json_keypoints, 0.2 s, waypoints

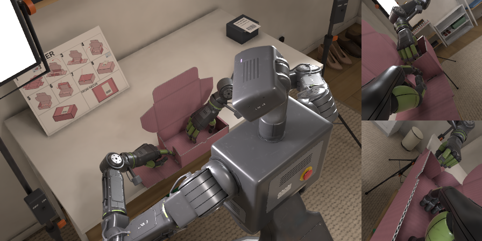R 423 -91 817, 16 0 -99, 10 99 1, 61, tips 14 9 124, 21 88 125, 4 83 125, -13 85 122, -27 87 109. L 424 119 813, 1 -38 -93, -4 92 -38, 0, tips 32 -78 94, 28 -109 122, 6 -41 64, -9 -38 58, -22 -37 54. Base. Camera -431 566 2017, 58 -38 -72, -62 -78 -9
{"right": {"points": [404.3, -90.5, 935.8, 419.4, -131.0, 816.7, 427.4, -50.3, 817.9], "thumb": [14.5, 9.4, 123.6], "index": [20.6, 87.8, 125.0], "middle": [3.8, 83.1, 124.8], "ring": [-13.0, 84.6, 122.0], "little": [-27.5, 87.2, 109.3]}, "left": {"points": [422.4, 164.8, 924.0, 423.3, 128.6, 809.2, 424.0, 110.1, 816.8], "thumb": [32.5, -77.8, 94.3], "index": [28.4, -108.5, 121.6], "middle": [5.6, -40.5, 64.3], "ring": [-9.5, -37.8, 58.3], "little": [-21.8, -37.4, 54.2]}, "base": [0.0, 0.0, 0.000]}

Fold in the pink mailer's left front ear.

{"right": {"points": [403.8, -93.3, 923.3, 418.1, -132.9, 804.3, 425.6, -55.0, 805.0], "thumb": [15.5, 10.4, 124.6], "index": [20.5, 84.8, 125.9], "middle": [3.8, 83.0, 124.6], "ring": [-12.9, 84.8, 122.0], "little": [-27.4, 87.1, 109.3]}, "left": {"points": [435.9, 137.4, 923.0, 429.8, 101.6, 808.2, 427.0, 83.3, 815.8], "index": [28.1, -109.6, 121.2], "middle": [5.7, -40.5, 64.2], "ring": [-9.5, -37.9, 58.2], "little": [-21.7, -37.5, 54.1]}}
